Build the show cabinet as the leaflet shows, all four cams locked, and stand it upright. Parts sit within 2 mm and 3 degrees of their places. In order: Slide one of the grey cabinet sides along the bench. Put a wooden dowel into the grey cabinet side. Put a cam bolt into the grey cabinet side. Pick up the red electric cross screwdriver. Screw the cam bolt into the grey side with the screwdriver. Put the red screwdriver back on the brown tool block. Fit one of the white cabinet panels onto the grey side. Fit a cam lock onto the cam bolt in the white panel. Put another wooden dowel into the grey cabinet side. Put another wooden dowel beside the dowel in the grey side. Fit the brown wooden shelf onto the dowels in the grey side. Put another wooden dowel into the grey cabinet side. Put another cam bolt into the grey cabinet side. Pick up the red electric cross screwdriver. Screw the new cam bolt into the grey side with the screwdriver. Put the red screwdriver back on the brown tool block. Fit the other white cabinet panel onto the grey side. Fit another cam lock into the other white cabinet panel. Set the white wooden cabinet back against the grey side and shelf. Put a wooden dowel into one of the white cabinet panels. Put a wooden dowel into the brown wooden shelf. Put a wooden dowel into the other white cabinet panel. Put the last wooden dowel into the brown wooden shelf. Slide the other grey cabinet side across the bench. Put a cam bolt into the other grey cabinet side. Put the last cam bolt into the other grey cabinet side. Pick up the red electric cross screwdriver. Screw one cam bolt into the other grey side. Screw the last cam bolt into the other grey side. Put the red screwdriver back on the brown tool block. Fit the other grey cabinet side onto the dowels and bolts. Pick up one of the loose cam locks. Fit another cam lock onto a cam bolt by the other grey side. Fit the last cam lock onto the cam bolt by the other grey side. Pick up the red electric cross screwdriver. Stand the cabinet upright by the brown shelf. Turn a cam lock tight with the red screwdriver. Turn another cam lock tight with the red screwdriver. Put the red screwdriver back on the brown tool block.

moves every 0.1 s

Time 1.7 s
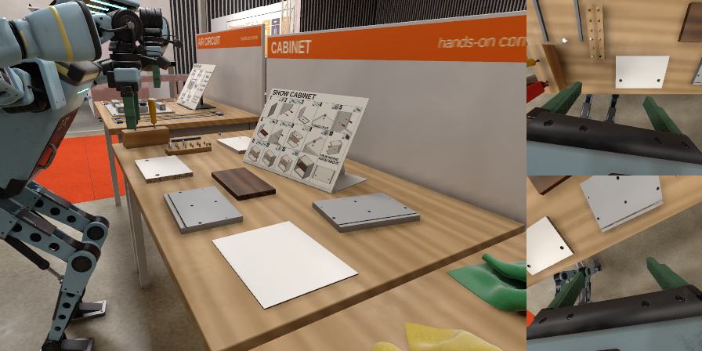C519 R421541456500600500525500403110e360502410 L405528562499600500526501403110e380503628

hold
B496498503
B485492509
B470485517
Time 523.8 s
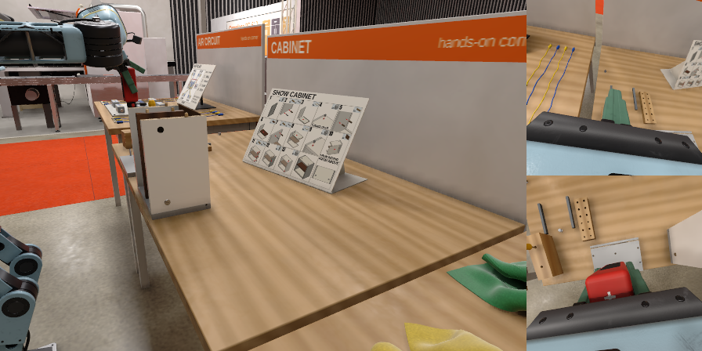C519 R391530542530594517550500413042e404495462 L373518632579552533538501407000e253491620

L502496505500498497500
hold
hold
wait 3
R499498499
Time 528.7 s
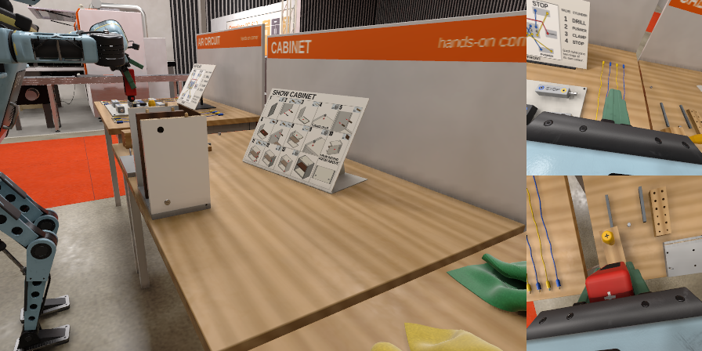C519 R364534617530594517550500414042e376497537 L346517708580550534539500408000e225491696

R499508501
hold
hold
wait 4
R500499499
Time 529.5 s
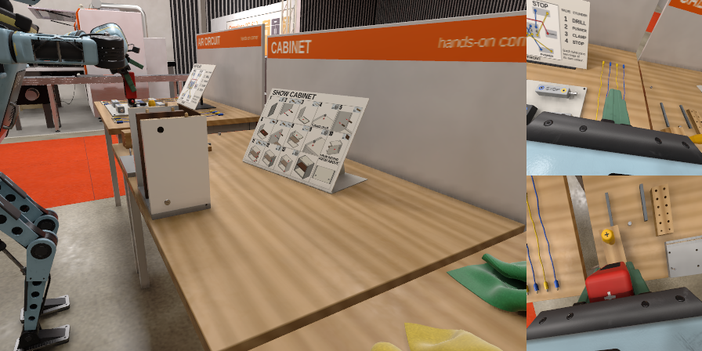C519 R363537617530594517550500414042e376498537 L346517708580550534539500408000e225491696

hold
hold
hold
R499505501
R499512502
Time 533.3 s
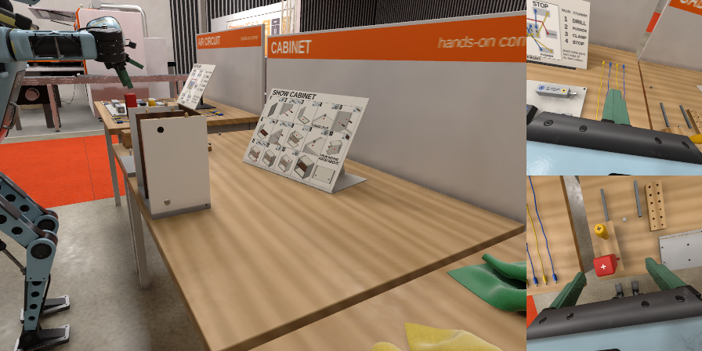C519 R362530610526595516550501414106e379492532 L346517708580550534539500408000e225491696

R528490471498501506500
R530506466497501506500
R530518462497500507500
R528525460497501507500
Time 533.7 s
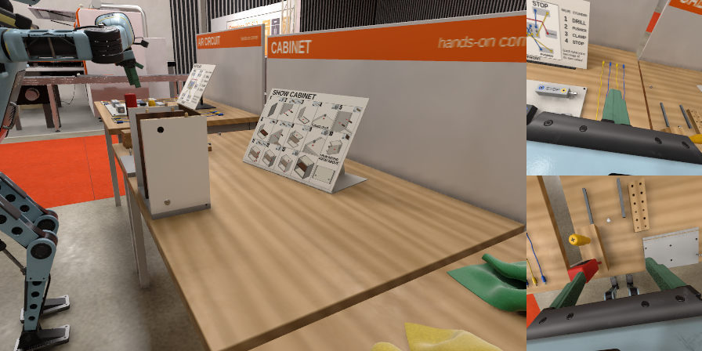C519 R375532596517598512549502413106e383495516 L346517708580550534539500408000e225491696

R525527459497501506500
R522527458497501505500e501512458
R520526456497501505500e498510457
R518526455497501505500e495512458
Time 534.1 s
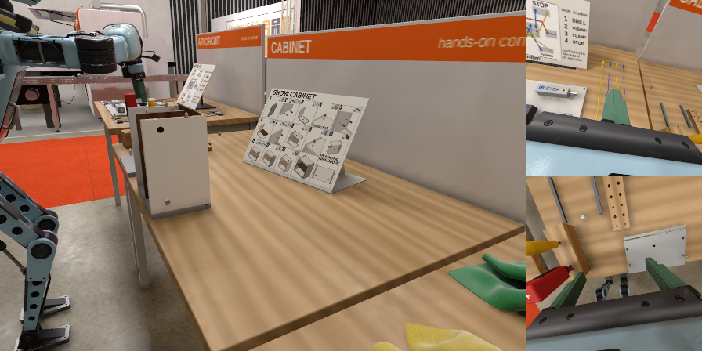C519 R385543578509599508548502412106e384501498 L346517708580550534539500408000e225491696

R516528455497500504500e493511459
R513532457497500504500
R510534460497501503500
R508539466498501502500
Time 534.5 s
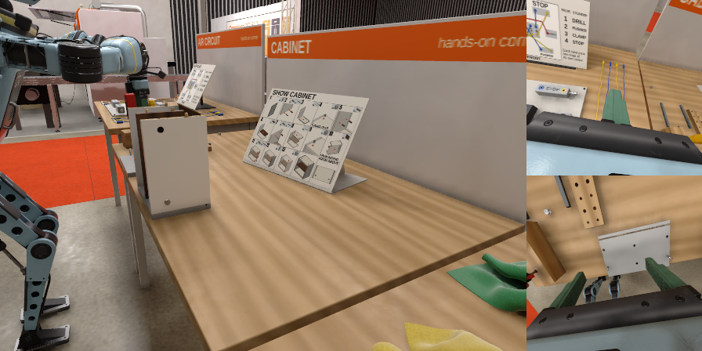C519 R391556559503600503547501412106e380507481 L346517708580550534539500408000e225491695

R506544471498500502500
R505546476498500502500
R503543480
R502532485499500501500
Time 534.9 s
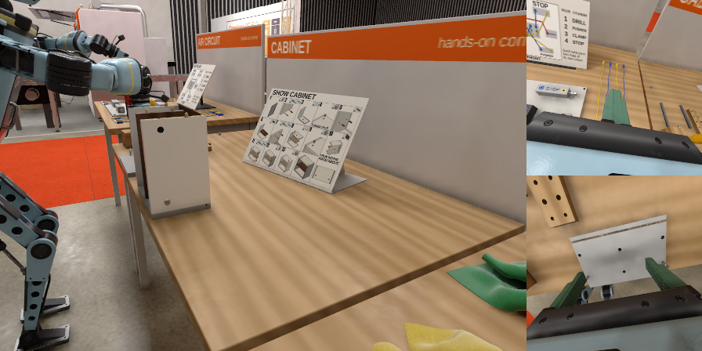C519 R394573549501600501547500412106e376514473 L346517708580550534539500408000e225491695

R501520490
R501509496
hold
R501500500
R500500500
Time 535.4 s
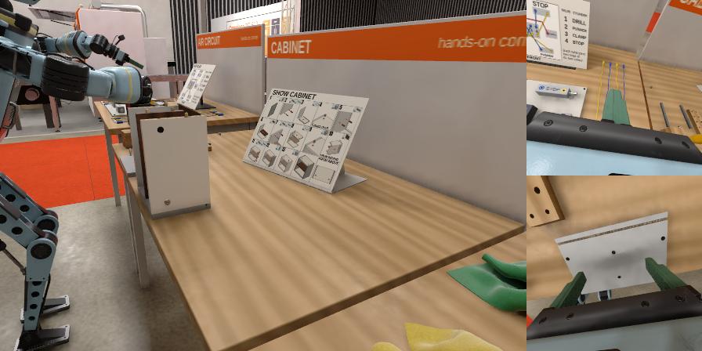C519 R394581546500600500547500412106e375515471 L346517708580550534539500408000e225491696

hold
hold
hold
R500508500500501500500
R500518499
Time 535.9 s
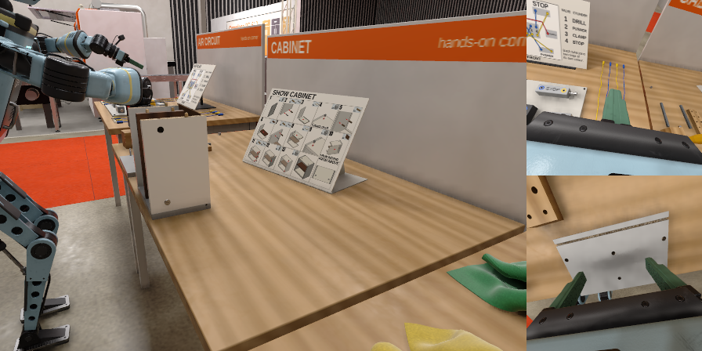C519 R394582546500600500547500412106e375516471 L346517708580550534539500408000e225491696

R499524498
R499524498499501500500
R499519499
R500514500
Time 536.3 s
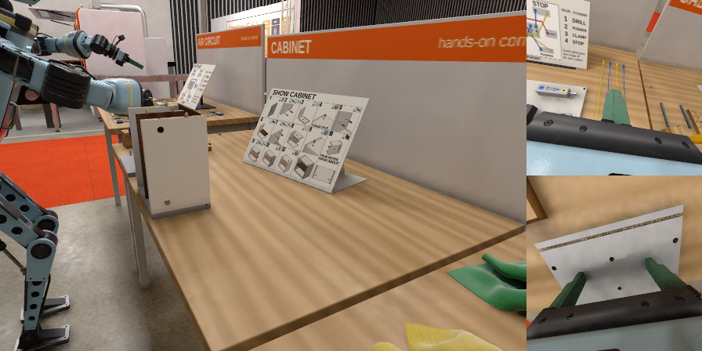C519 R394592545500600499546499411106e374520473 L346517708580550534539500408000e225491696

R501509500
R499510500
R499510499499500501500
hold
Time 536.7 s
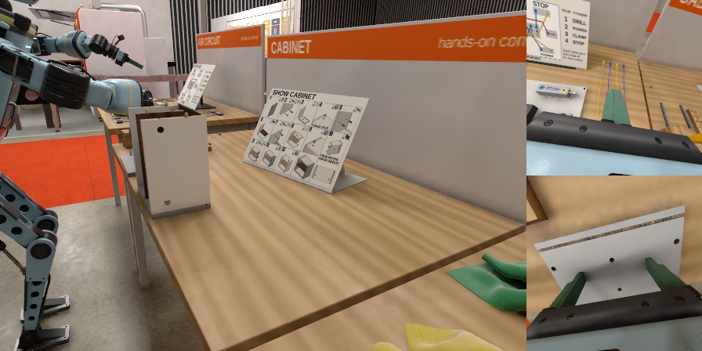C519 R394592545500600500546500411105e374520473 L346517708580550534539500408000e225491695

hold
hold
R494510496
R487510492
R476510486499499501500
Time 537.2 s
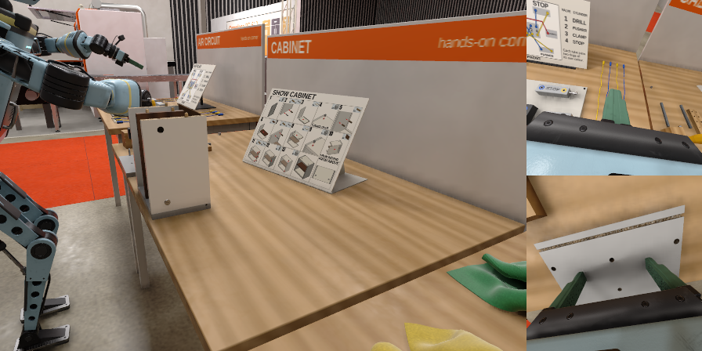C519 R392592545500600500546500411105e374520471 L346517709580550534539500408000e225491696

R470510481
R473511482
R479511487
R488511492
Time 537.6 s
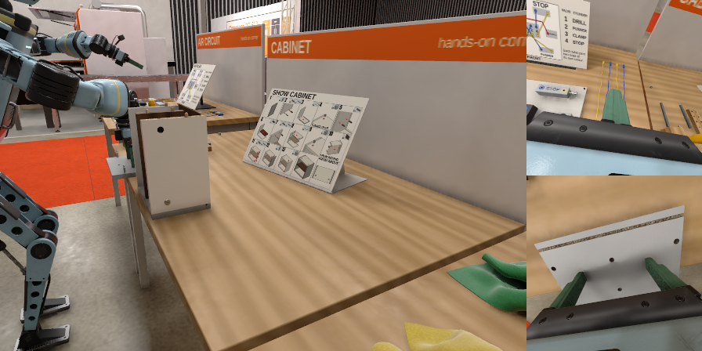C519 R384592539501600500546500411106e370520465 L346517708580550534539500408000e225491695

hold
hold
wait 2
R494511495499499501500
R493511494
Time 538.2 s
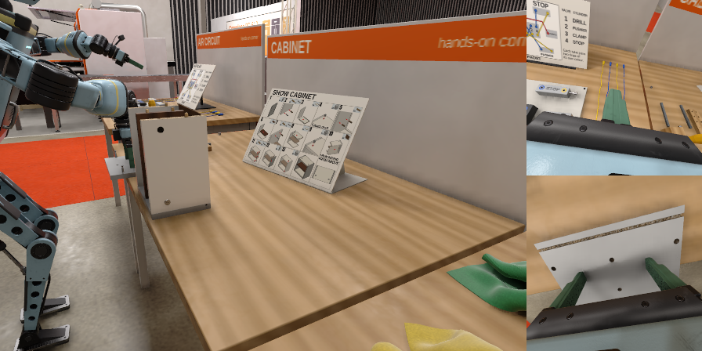C519 R382592539501600500547500412106e370520464 L346517709580550534539500408000e225491696

R493511494
R495511494
R494511494
hold
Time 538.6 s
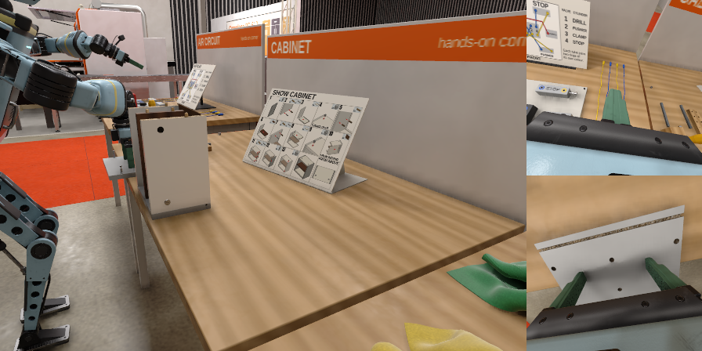C519 R381592538501600500547500412106e370520463 L346517709580550534539500408000e225491696

hold
hold
hold
R496506495
R496500495e501496499
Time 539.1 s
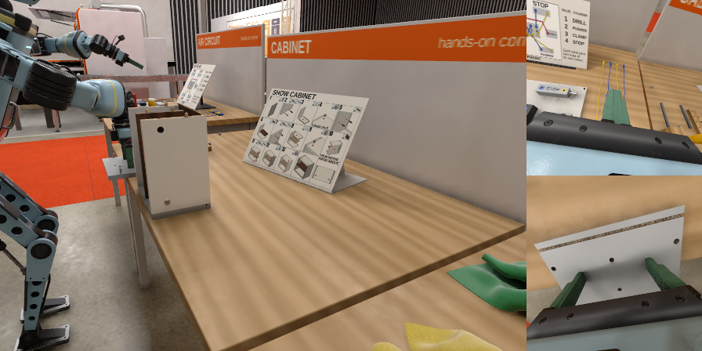C519 R380592537500600500547500412106e370520463 L346517708580550534539500408000e225491696

R498488497
R497476498
R489473495
R480479490
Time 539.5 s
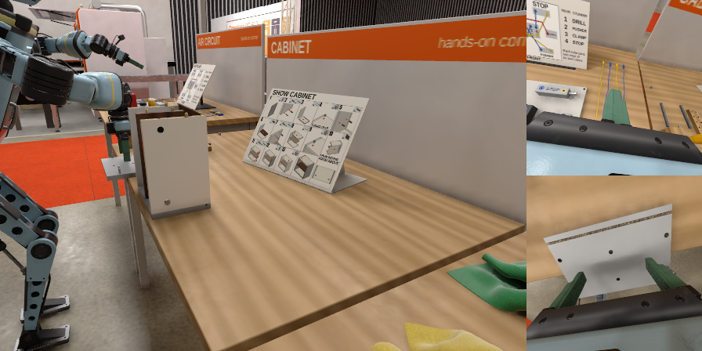C519 R379586536500600500547500412106e370516460 L346517708580550534539500408000e225491696

R472488485
R469496484500500500500
R475500487
R484500492
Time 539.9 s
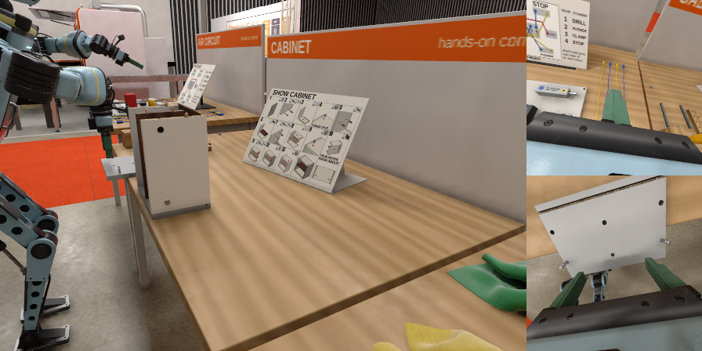C519 R367581530500600500547500412106e366514454 L346517708580550534539500408000e225491695

R492500496
hold
hold
hold
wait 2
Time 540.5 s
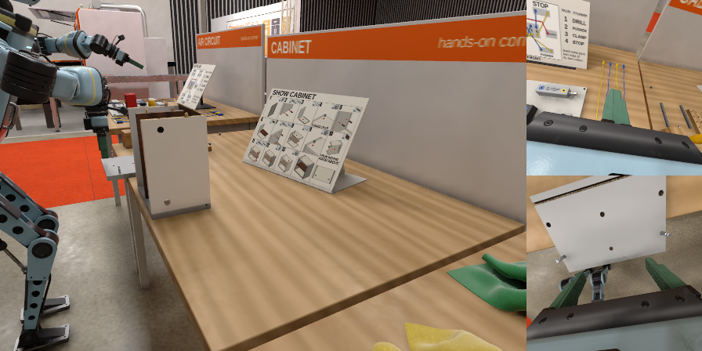C519 R365581529500600500547500412106e365513453 L346517708580550534539500408000e225491696

B499498500
B499496500
B498494500
B497491500
